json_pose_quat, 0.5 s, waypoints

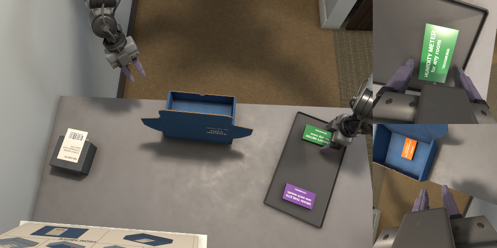R 631 -124 1011, 14 39 -91, 77 -62 -15, 30. L 491 539 833, 1 -14 -99, -100 -9 0, 84. Base. Camera 983 296 1903, -28 -20 -94, -45 89 -6
{"right": {"position": [0.631, -0.124, 1.011], "rotation": [0.153, -0.887, -0.408, -0.150], "gripper": 0.030}, "left": {"position": [0.491, 0.539, 0.833], "rotation": [0.049, 0.736, -0.673, 0.051], "gripper": 0.084}, "base": [0.000, 0.000, 0.000]}

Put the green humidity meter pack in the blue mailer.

{"right": {"position": [0.630, -0.123, 1.011]}, "left": {"position": [0.491, 0.540, 0.820], "rotation": [0.048, 0.737, -0.673, 0.050], "gripper": 0.047}}
